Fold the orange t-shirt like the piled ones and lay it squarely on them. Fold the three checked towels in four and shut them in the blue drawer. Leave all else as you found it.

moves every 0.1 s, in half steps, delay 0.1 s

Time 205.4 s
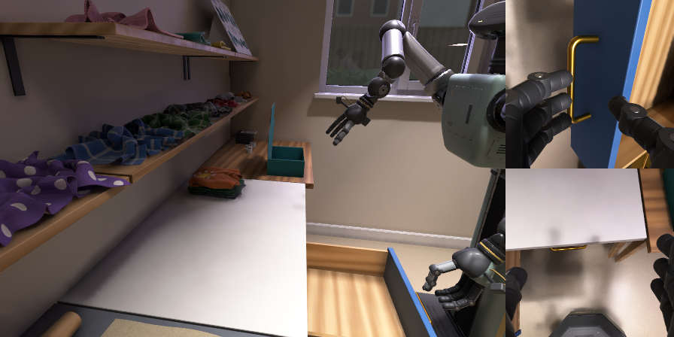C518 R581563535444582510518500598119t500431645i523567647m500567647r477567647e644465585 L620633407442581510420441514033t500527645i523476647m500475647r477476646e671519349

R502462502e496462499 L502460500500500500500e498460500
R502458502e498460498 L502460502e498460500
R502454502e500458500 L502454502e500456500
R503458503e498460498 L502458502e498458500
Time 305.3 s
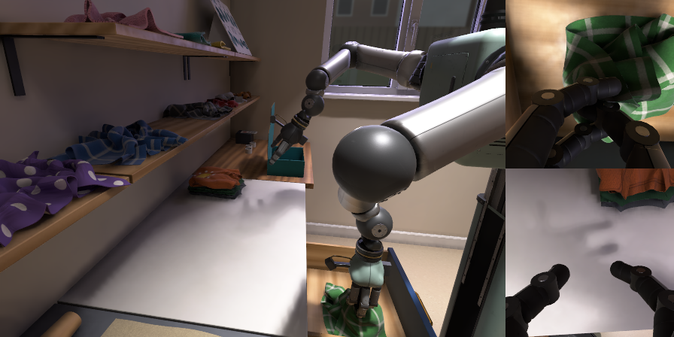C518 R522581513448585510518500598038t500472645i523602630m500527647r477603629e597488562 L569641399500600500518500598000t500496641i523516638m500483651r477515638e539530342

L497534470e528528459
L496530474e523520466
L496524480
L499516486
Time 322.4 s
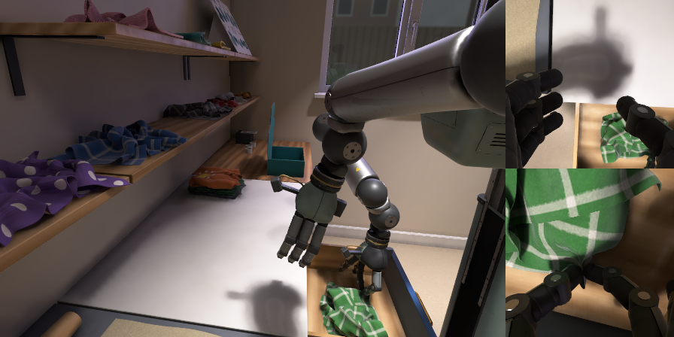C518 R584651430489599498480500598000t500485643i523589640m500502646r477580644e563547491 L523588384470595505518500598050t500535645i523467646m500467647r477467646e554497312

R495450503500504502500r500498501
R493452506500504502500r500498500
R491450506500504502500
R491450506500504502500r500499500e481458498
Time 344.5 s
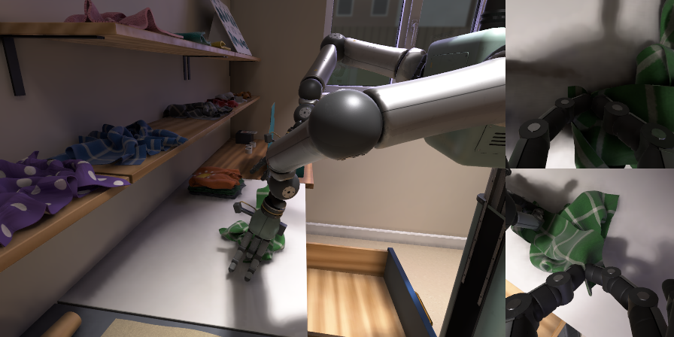C518 R516587470456587477454500589000t500487642i523589640m500501646r477578645e575483543 L501623429467594511532500595000t500511645i523410639m500496647r477409639e533520356

Li500507504
L504504501i500507504r500497498
Li500505503
Li500504502
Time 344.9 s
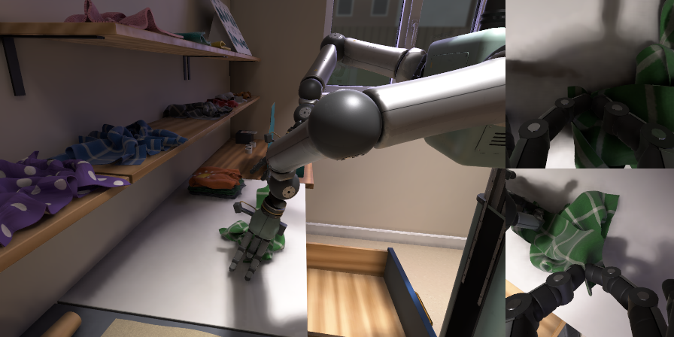C518 R516587470456587477454500589000t500487642i523589640m500501646r477578645e575483543 L501623429467594510532500595000t500511645i523418643m500496647r477414642e533520356

Li500502500
L504504501
hold
hold
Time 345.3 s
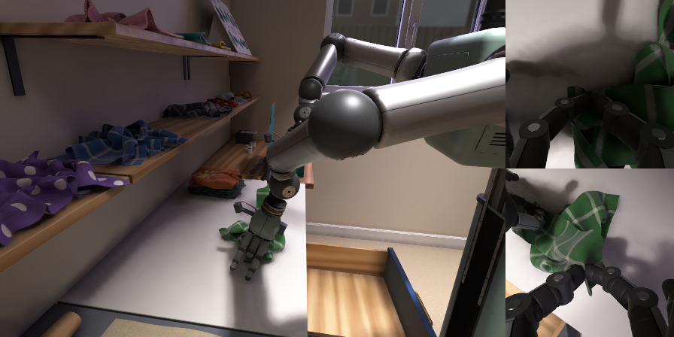C518 R516587470456587477454500589000t500487642i523589640m500501646r477578645e575483543 L501623429467594510532500595000t500511645i523422645m500496647r477413642e533520356

hold
Li500500501
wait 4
L502498500
R502496500 L502490498
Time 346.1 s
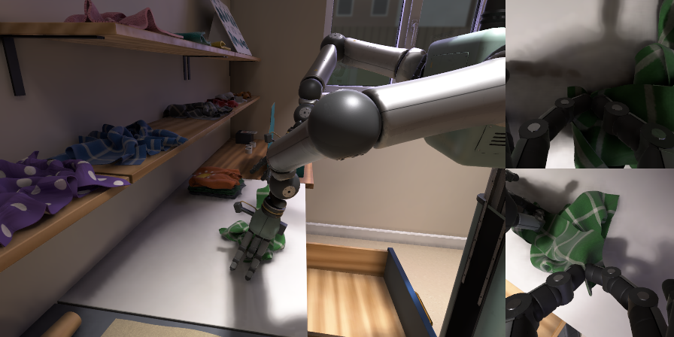C518 R516587470456587477454500589000t500487642i523589640m500501646r477578645e575483543 L501623429467594510532500595000t500511645i523422645m500496647r477413642e533520356

R502492500 L500478498
R502488500 L498466498e495474497
R502484500 L499454496500500502500
R502482500500500502500 L500448492501500504500
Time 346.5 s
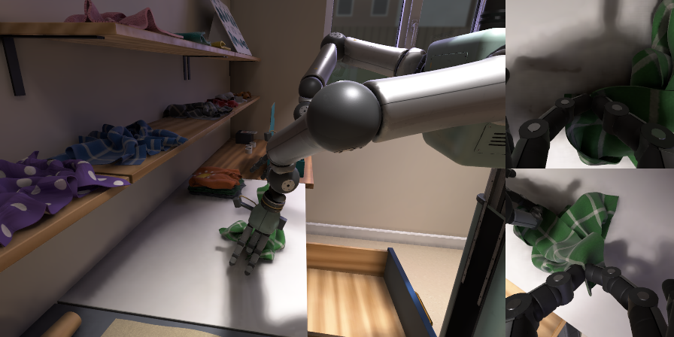C518 R516586470456587477454500589000t500487642i523589640m500501646r477578645e576482543 L501618429467594510532500595000t500510645i523422645m500496647r477413641e533517356

R500480498498500502500 L501442487503500505500
R498478498498498502500 L499440486504498507500
R496474499 L499436484502498510500
R496472499498498502500 L498430482502498510500
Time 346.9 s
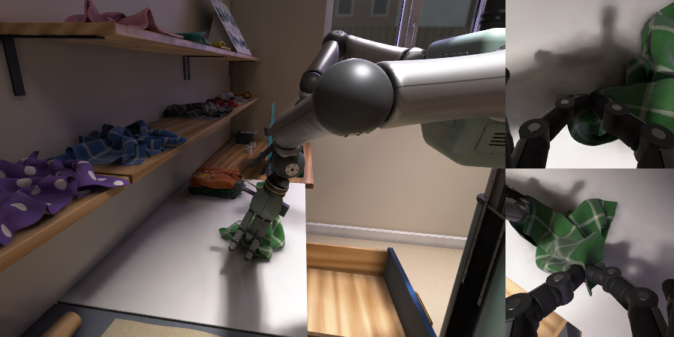C518 R516581470455586476453500588000t500487642i523589640m500501646r477578645e577480544 L500606426463592512531500595000t500510644i523422645m500497647r477413641e533510351

R494470499 L498426480504498509500t500470480i500500499m500543462
R492468500498498502500 L497428478504498509500
R491466498 L497428478502498510500t500471481
R492462500498498502500 L498424480502498510500m500542463
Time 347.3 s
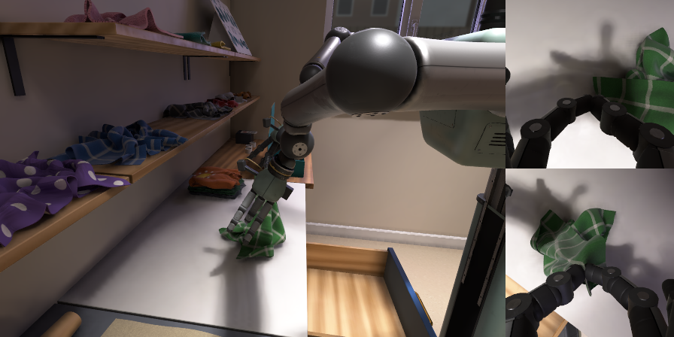C518 R514575470454585474452500588000t500487642i523589640m500501646r477578645e579478545 L500590422456589514530500596000t500508644i523423645m500498646r477413641e535503343

R492460500 L500426480502498510500
R492460500499498504500 L500426482502498510500i500500501
R491458498e508478498 L499426486502498510500t500476485i500505502m500536471r500502501e514460481
R494456499498498502500e510476498 L499428488504498509500t500481489i500507503m500529479r500504502e515458484
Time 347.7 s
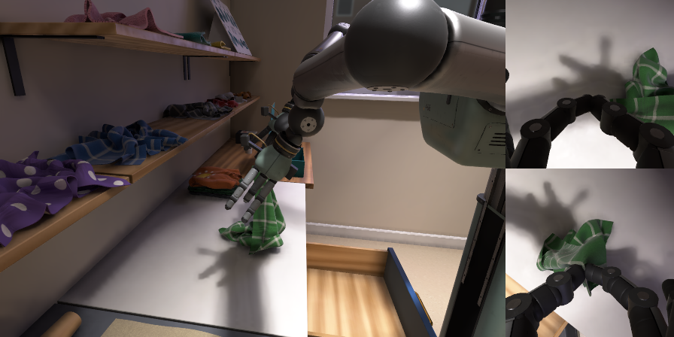C518 R511566470452584473451500587000t500487642i523589640m500501646r477578645e582474546 L499574417449585514528501596000t500508644i523422645m500498646r477413642e538495337

R494452499499498504500 L499428488502498510500t500488493i500507503m500521486r500504502e515448486
R494448499499498504500 L497430488502498510500t500494496i500507503m500512492r500502501e518446488
R493442497499498504500 L496428491502498510500t500501499i500507502m500502498r500498499e520448487
R493438497497498505500 L496426491502498510500t500502499i500495498m500500499r500490494e522444489
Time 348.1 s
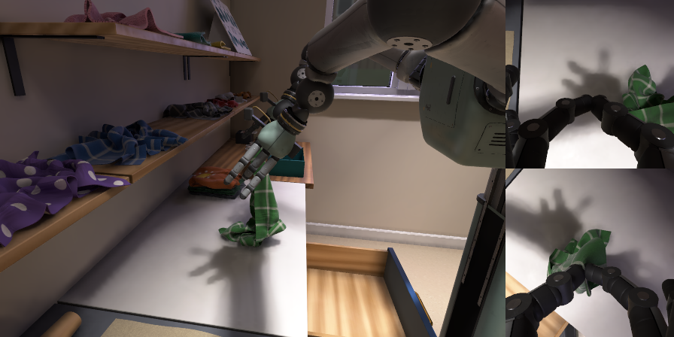C518 R509556469451582472450500586000t500487642i523589640m500501646r477578645e585469546 L498558415443580515527500596000t500509643i523431649m500497646r477422647e541484334

R493438497 L496428491502498510500i500486494r500487492e523450491
R493434497498498502500 L496428491503498512500i500483493r500487492e525450491
R495436497499498504500 L496430491503496512500t500494498i500486493m500509496r500488492e527448492
R496436499497498505500 L494428493504496509500t500507502i500477485m500495502r500483487e525458492
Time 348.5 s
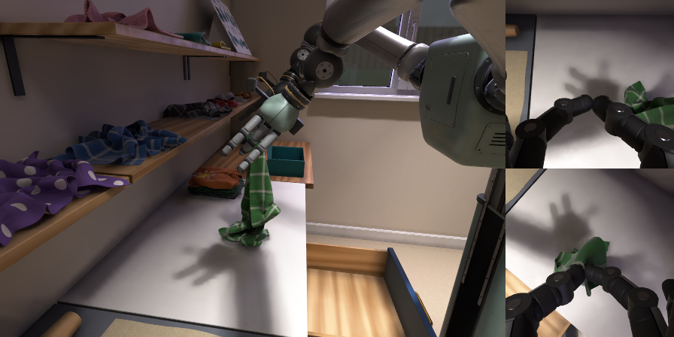C518 R507542469449581469448500586000t500487642i523589640m500501646r477578645e589464547 L497543413436575516525501597000t500511643i523418643m500496645r477412641e547472331

R496438501 L497430497502498510500t500504501m500496502e523464493
R496440499498498502500 L497432497502498510500t500503501e526458498
R495440497499498504500 L497434497502498508500m500500501e527460500
R496440501497498505500 L498436498502496508500m500501500r500499499e521468502
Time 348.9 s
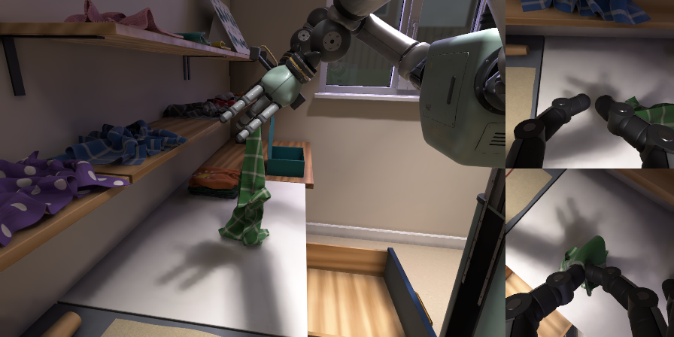C518 R506529468448579467447500585000t500487642i523589640m500501646r477578645e593459547 L495528412430570516523500597004t500514644i523398630m500493647r477398630e553462330

R496440501497496505500 L498436498502496508500t500499501e526460505
R496438501 L496436499502498508500e531458503
R498440500498496502500 L496436499502498508500t500498501m500501500
R500440498497496505500 L498438498501496506500t500497500
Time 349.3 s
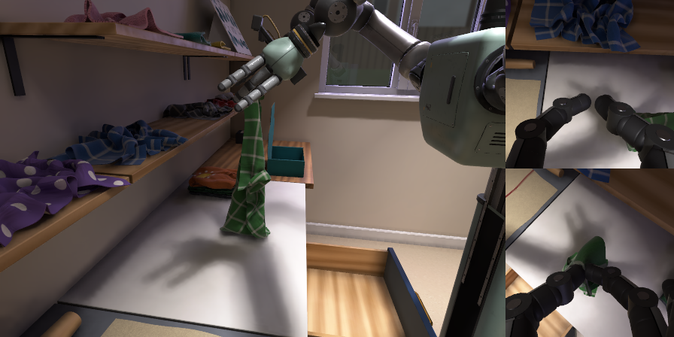C518 R504516469446577465445500584000t500487642i523589640m500501646r477578645e596455546 L494514411426566516521500598002t500514645i523398629m500494647r477398629e560453330

R500444498 L498442498501496506500t500496500m500502500
R498450500498498502500 L498450500501498506500t500496500
R500462500498498502500 L498462500501498506500t500495500e513484505
R502472500 L500474500t500495500m500501499e514482507
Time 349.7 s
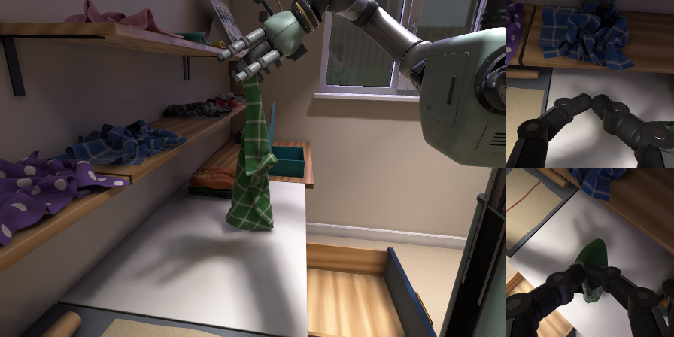C518 R504504469445575463444500583000t500487642i523589640m500501646r477578645e599453546 L493502411423563515519500598000t500510645i523398629m500495647r477397629e563450330

R502484500 L502484500t500487494i500502501m500521489r500502502
Lt500483491i500507506m500528483r500506505
Lt500491495m500517491r500506505
Lt500498498i500506505m500507496r500506505
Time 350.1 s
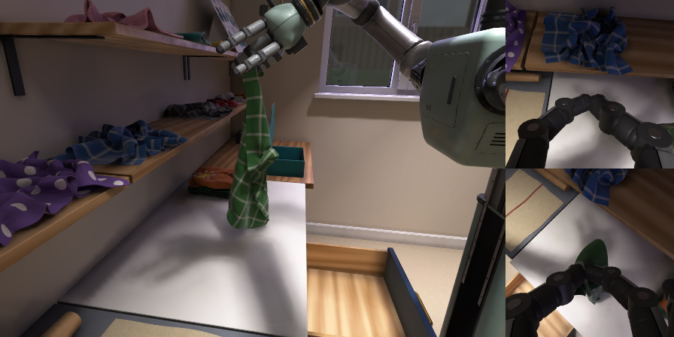C518 R504502468445574462443500582000t500487642i523589640m500501646r477578645e600452546 L493500411423562514518500598000t500507645i523401633m500496647r477401632e565447331

Lt500500499i500506505m500504498r500506505
Li500504503r500506505
Lt500499499i500501501m500504498r500501501
Li500499499
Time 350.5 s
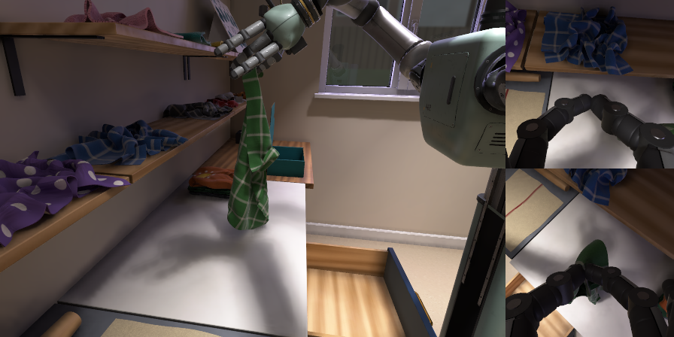C518 R503502468445574462443500583000t500487642i523589640m500501646r477578645e600452546 L493500411423562514518500598000t500510645i523407637m500495647r477408638e565447331

Li500498498r500497498
hold
Li500496497
hold
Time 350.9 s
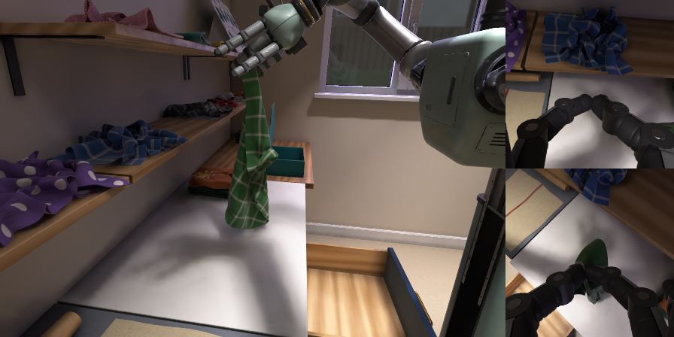C518 R503502468445574462443500583000t500487642i523589640m500501646r477578645e600452546 L493500411423562514518500598000t500510644i523409639m500496646r477406636e565447331

Lt500498499
hold
hold
hold
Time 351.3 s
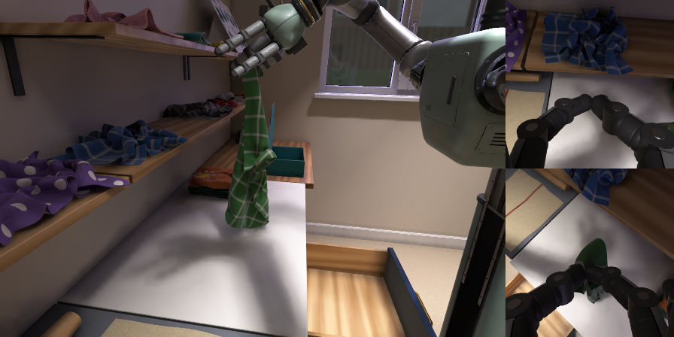C518 R503502468445574462444500583000t500487642i523589640m500501646r477578645e600452546 L493500411423562514518500598000t500510644i523406636m500496646r477406636e565447331

hold
Lm500503498
hold
hold
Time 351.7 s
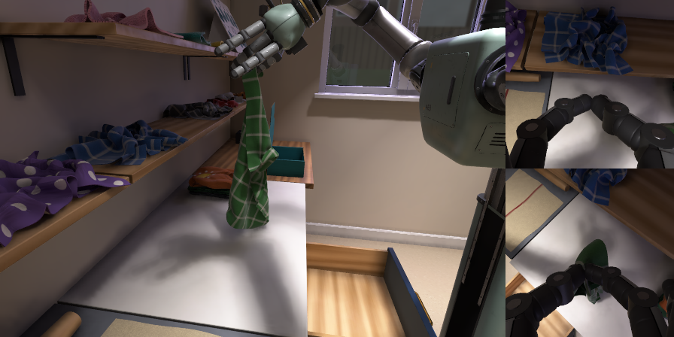C518 R503502468445574462443500583000t500487642i523589640m500501646r477578645e600452546 L493500411423562514518500598000t500510644i523406636m500495646r477406636e565447331

hold
hold
hold
hold
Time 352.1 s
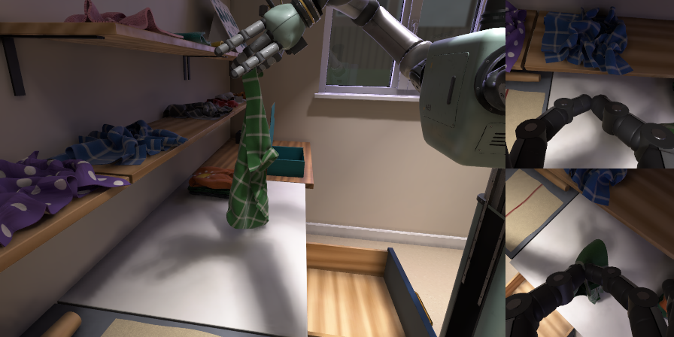C518 R503502468445574462443500583000t500487642i523589640m500501646r477578645e600452546 L493500411423562514518500598000t500510644i523406636m500495646r477406636e565447331

hold
hold
hold
hold
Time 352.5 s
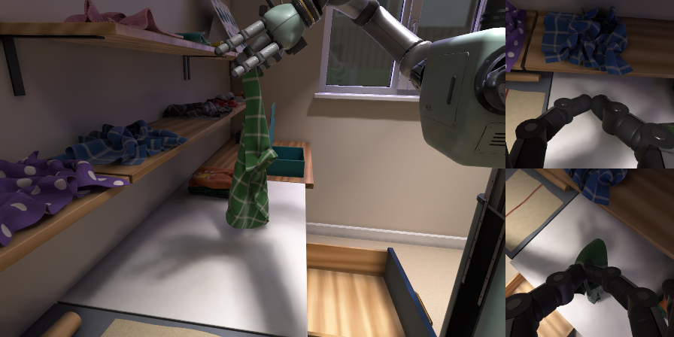C518 R503502468445574462443500583000t500487642i523589640m500501646r477578645e600452546 L493500411423562514518500598000t500510644i523406636m500495646r477406636e565447331

hold
hold
R503506495 L503508495t500499499i500498498r500498499
R504516491500502500500 L503522493499500496500t500504500i500496497m500497500r500497497
R505528485502502498500 L502536489499502494500t500514501m500484501r500495496
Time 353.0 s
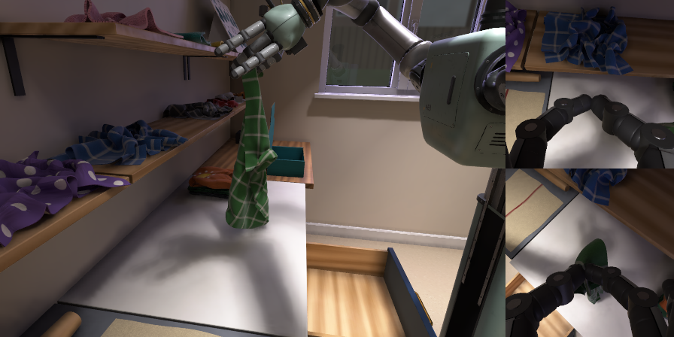C518 R503503468445574462444500583000t500487642i523589640m500501646r477578645e600452546 L493501411423562514518500598000t500510644i523406636m500495646r477405636e565448331

R506536480502504498500 L501548485498504492500t500520501m500476501r500493494
R505544478502506498500 L502556481498504490500t500517500i500496496r500494495
R507546476502504498500 L504560479498502490500i500496496
R509550476503504497500e473500481 L504562479498502490500t500505500e488526484
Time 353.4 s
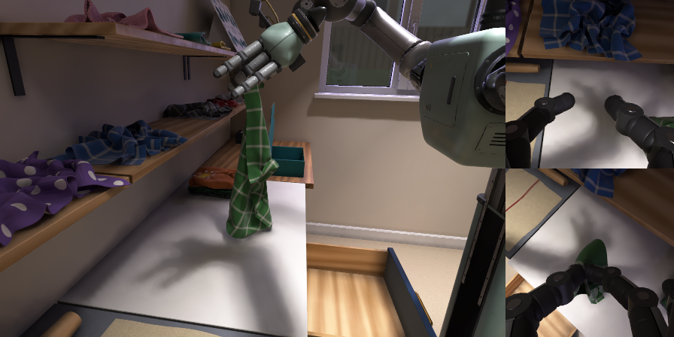C518 R504510464445576465446500584000t500487642i523589640m500501646r477578645e596453544 L493511408427567515520500598032t500526645i523402634m500475647r477399631e563453328

R507550476503506497500e473500477 L504564479498504490500t500502500i500494495m500499500e490526484
R507552474503506495500e468504476 L505562478498504490500
R507552476501506496500e468508474 L505562476497502488500i500496496
R507554476503506495500 L503564477495502489500t500499500i500498498m500501499
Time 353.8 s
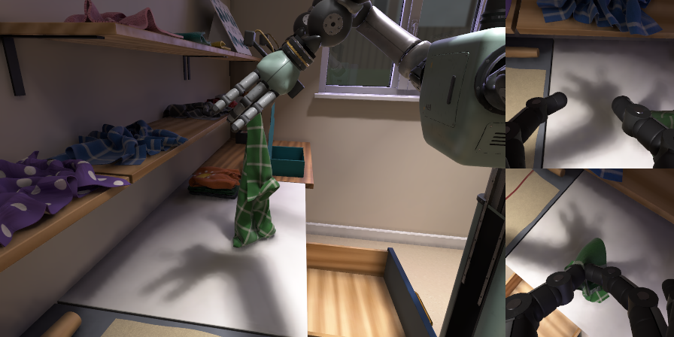C518 R505522459446578469449500586000t500487642i523589640m500501646r477578645e590453540 L493525404432572516523500597041t500530645i523400631m500471647r477397629e561458323

R507552476503506495500 L504564479496502491500
R507550474503506495500 L504562479498502490500m500501500
R507548474501506496500 L504560479498502490500
R507546474501506496500 L504556481498502490500
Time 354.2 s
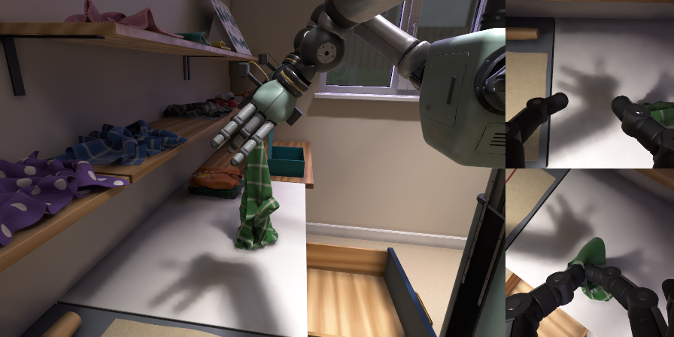C518 R506534454448581473453500588000t500487642i523589640m500501646r477578645e583455533 L494540399439578515524501597040t500530645i523398630m500472646r477397629e559466320

R505544476501506496500 L504556483498502490500
R505542474501506496500 L503556485498502492500e491522496
R504540472501506496500 L503556485496500493500
R502538473502504498500 L503554485496500493500
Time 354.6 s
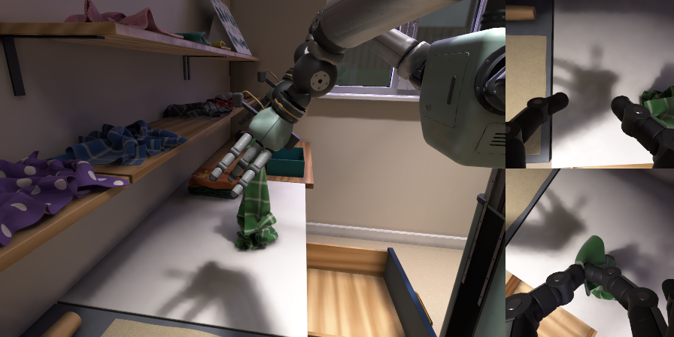C518 R507544448449583476457500590000t500487642i523589640m500501645r477578645e576458527 L494553394445582515526500597039t500529645i523398630m500472647r477397629e557472318

R503538477502504498500 L503554487498502490500e487536497
R507538484502506498500 L502552491498502492500e485542497
R508536492502504498500 L503552495498502492500e483536506
R511536504 L504552501498500492500e480528513
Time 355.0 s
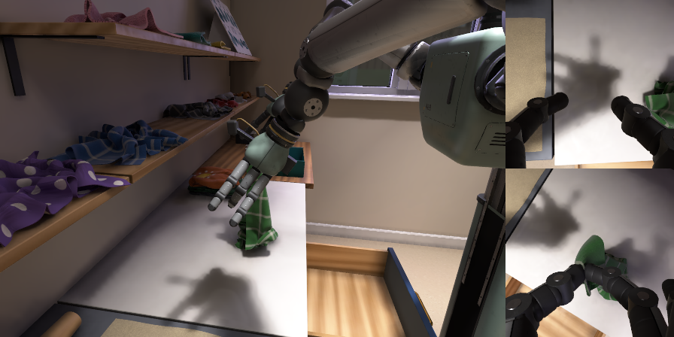C518 R507553442450584479461500592000t500487642i523589640m500501645r477578645e570461519 L494565391450586513527500596039t500529645i523398630m500472647r477397629e554478317

R516534515500500498500 L506552507496502493500e478522519
R517532523500498498500 L505550513497502495500
R516532527500498498500 L505550513499502494500
R515532530502498498500 L503548514499502494500
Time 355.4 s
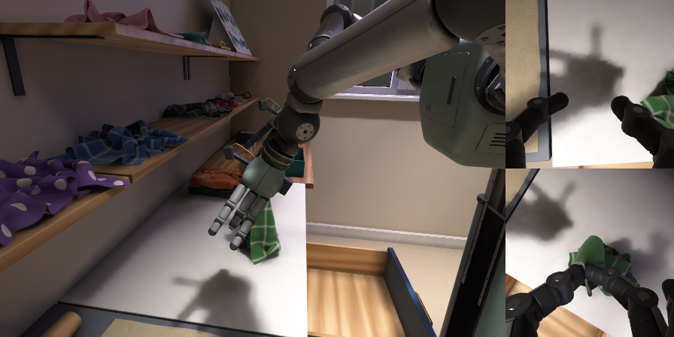C518 R510561445452585480461500592000t500487642i523589640m500501645r477578645e569465521 L494577392456589512528501596039t500529645i523398630m500472647r477397629e550484320

R515534531 L505548515499502494500
R514534536 L506546519499500494500
R513534542500498498500e509518531 L508546525499502494500
R514534546 L509544531497502497500
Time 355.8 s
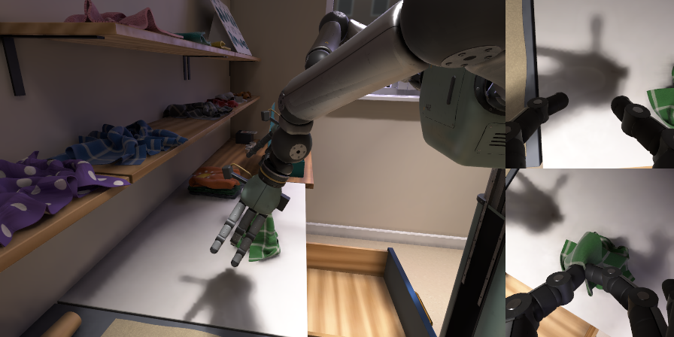C518 R512569451453586480460500592000t500487642i523589640m500501645r477578645e569469526 L495588396460591512529500596039t500529645i523398630m500472647r477397629e546488325

R514532546 L509542533497502497500
R513532542500498500500 L510538535499502496500
R511528539 L508536535499500496500
R508526535500498500500 L510534537499500496500e476512550
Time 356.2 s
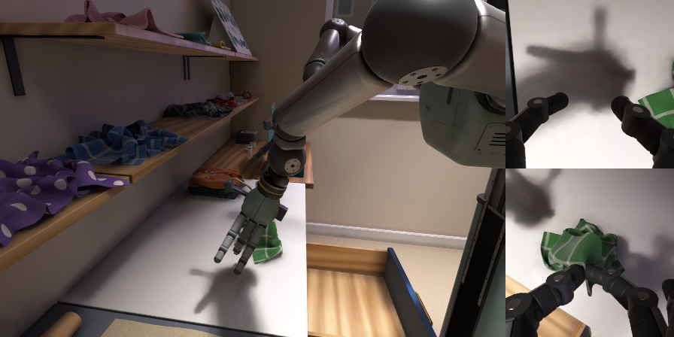C518 R515576461454586479458500591000t500487642i523589640m500501646r477578645e572473534 L496598402463592511530501595039t500529645i523398630m500472647r477397629e540493333

R507526533500496500500 L511530539499502496500e478514550
R508522529e513528530 L511526541
R508520525500498500500e511538530 L511522539500502498500
R506514517500498500500e509532525 L507516531500502498500
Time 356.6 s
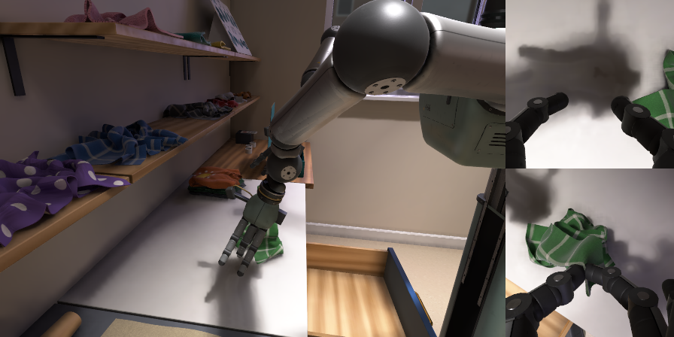C518 R516582468455586478457500590000t500487642i523589640m500501646r477578645e575478541 L498605411466594510531501595039t500529645i523398630m500472647r477397629e535496343

R505510511 L507510521
R503502505 L504504509
L502500502
hold
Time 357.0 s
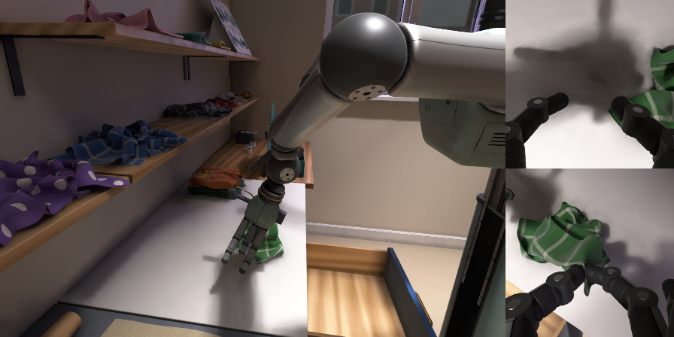C518 R517585471455586478456500590000t500487642i523589640m500501646r477578645e577482545 L498608416467594510532501595039t500529645i523398630m500472647r477397629e534498348

hold
L505500503500496498500t500499500m500502500
L508502507499492496500t500498500m500504499
L511504512499488496500t500493499i500503503m500512497r500502502
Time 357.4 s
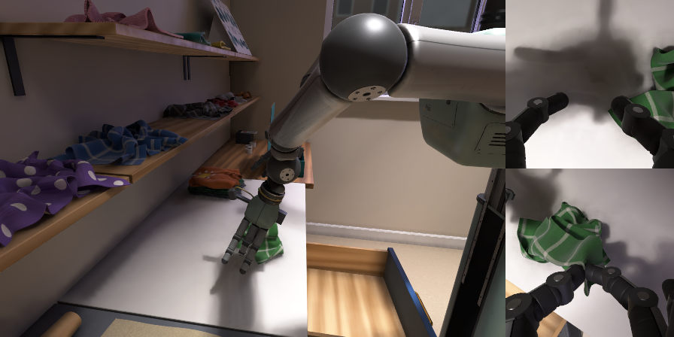C518 R517585471455586478456500590000t500487642i523589640m500501646r477578645e577482545 L499608416468594510531500595039t500529645i523398630m500473647r477397629e533498348

L513506513499484496500t500499500i500499500m500501500r500501500
L516508517499480494500m500497501
L517512521499478494500r500498498
L517514521499478494500t500501500r500498498
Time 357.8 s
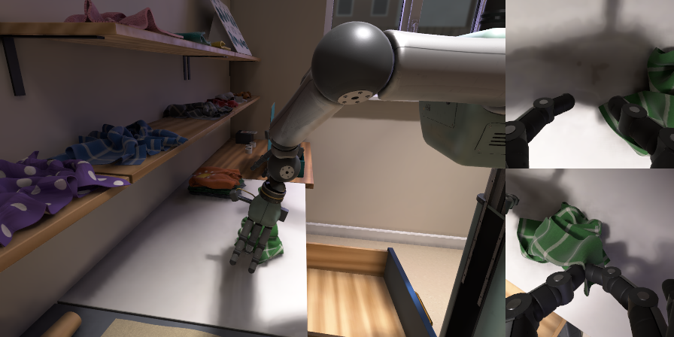C518 R517585471455586478456500590000t500487642i523589640m500501646r477578645e577482545 L501610419470595506519500598032t500526645i523398630m500477646r477401632e532500354

L517514521499478494500
L517514521501478494500
L517514521501478494500
L515514523499482496500r500497498
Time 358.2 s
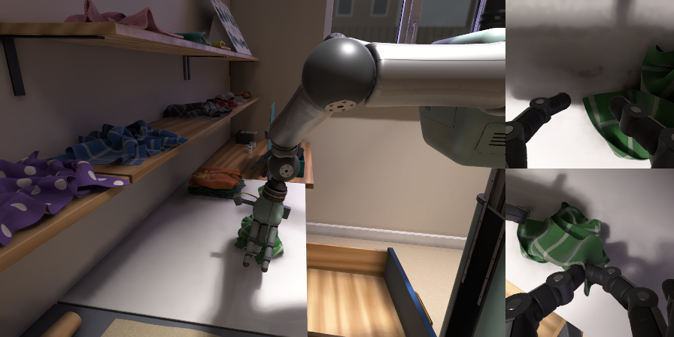C518 R517585471455586478456500590000t500487642i523589640m500501646r477578645e577482545 L505613424475597500502500600035t500527645i523398630m500475647r477402633e531504362

L518518525499484496500
L518518525501486496500r500496496
L515518521501486496500r500497497
L509520514500490498500
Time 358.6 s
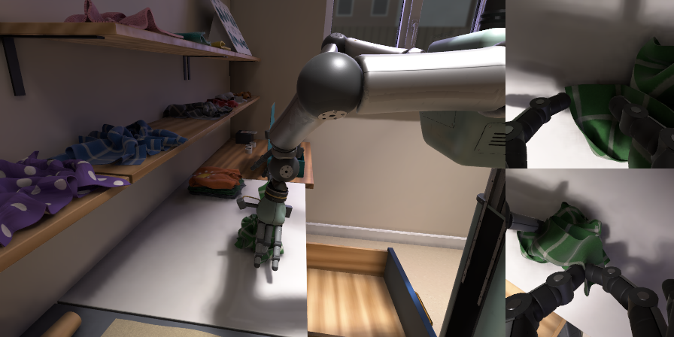C518 R517585471455586478456500590000t500487642i523589640m500501646r477578645e577482545 L508617429478598497489500599035t500527645i523398630m500475647r477400631e530508369

L506520509500494500500
L503518503
L502516502
L502512500
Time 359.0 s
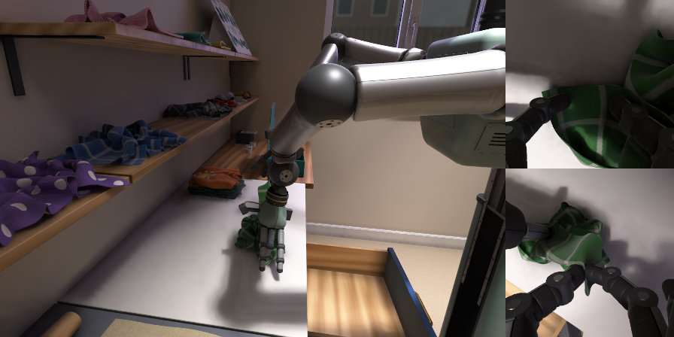C518 R517585471455586478456500590000t500487642i523589640m500501646r477578645e577482545 L509622432479598496483501599035t500527645i523398630m500475647r477398629e530512373

L502508500
L502504500
hold
Lt500500501
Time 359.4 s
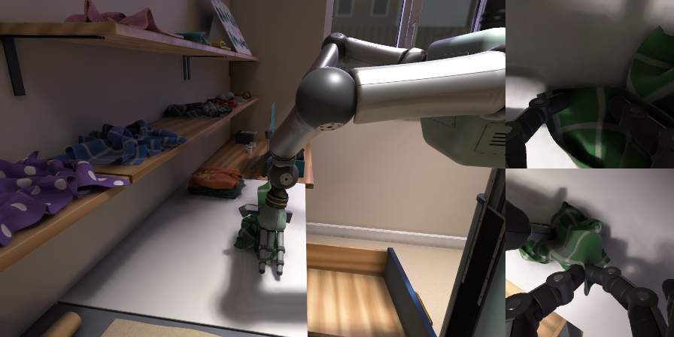C518 R517585471455586478456500590000t500487642i523589640m500501646r477578645e577482545 L509624432479598496483501599035t500527644i523398630m500474646r477398629e530513374

hold
Lm500501500
L503496497t500501501
L503490497
L507490492
L510494490
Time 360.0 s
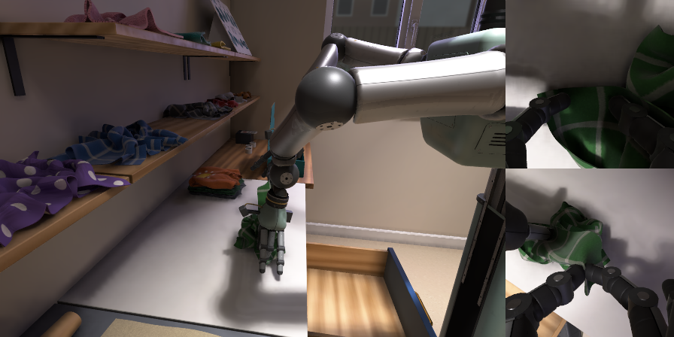C518 R517585471455587478456500590000t500487642i523589640m500501646r477578645e577482545 L509623432479598496484500599035t500527645i523398630m500475646r477398629e530513373

L512498487t500500499
L512500487
L506506490
L503512497
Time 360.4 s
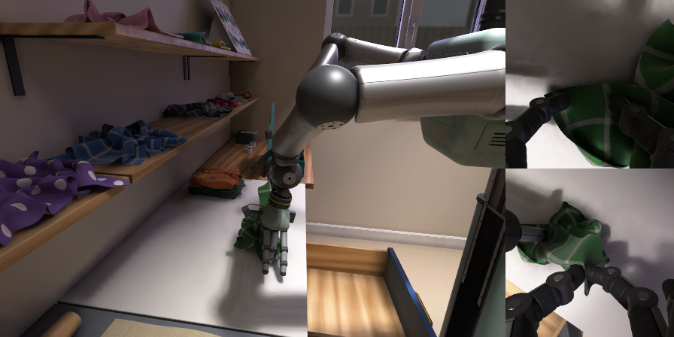C518 R517585471455586478456500590000t500487642i523589640m500501646r477578645e577482545 L511622429479598496484501599035t500527645i523398630m500475646r477398629e530512371

L502510500
hold
Lt500500501
hold
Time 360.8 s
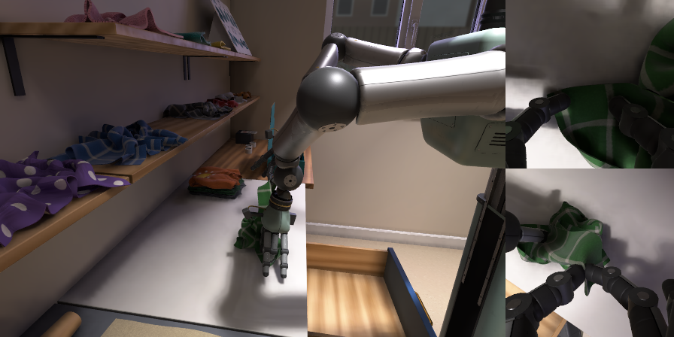C518 R517585471455586478456500590000t500487642i523589640m500501646r477578645e577482545 L511624429479598496484500599034t500526645i523398630m500474646r477398629e530513371

Lt500501501m500500501
Lt500500501m500501501
Lt500496500m500504500
L502506502m500505500
L503506503t500495500m500505500
L502506502t500495500m500505500
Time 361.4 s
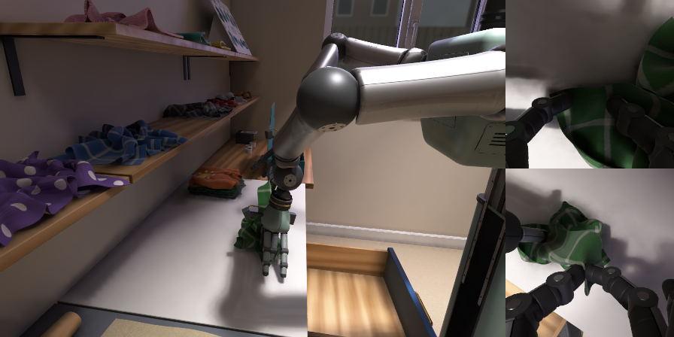C518 R517585471455586478456500590000t500487642i523589640m500501646r477578645e577482545 L511624430479598496484500599029t500524645i523398630m500477646r477398629e530513371

L502506502t500496500m500504500
L502506502t500496500m500504500
Lt500496500m500504500
L502504500t500496500m500504500
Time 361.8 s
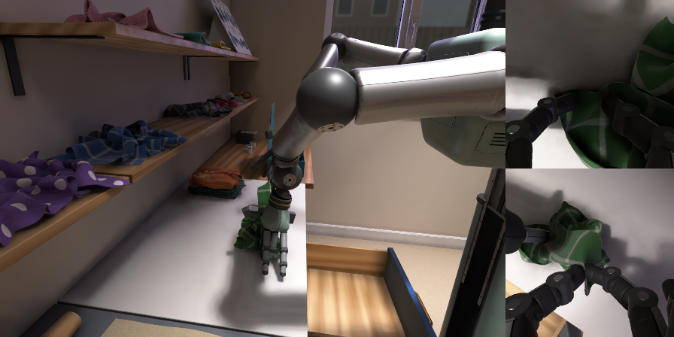C518 R517585471455586478456500590000t500487642i523589640m500501646r477578645e577482545 L511624431479598497484500599020t500520644i523398630m500482646r477398629e530513372

L502504502m500504500
L502504502t500496500m500504500
L502504502t500496501m500504501
L502504502m500504501
